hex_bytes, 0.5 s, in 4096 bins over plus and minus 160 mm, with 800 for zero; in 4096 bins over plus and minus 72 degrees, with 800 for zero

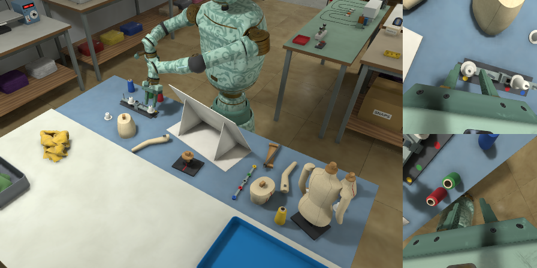R -298 1004 1706, 0 100 0, -49 0 87, 44. L -292 1053 1462, -18 94 -29, -86 0 52, 44. Base. Camera 1135, 0 66 75, 100 0 0

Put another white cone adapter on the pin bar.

8008008008008008009999098034FF800800800999800800800
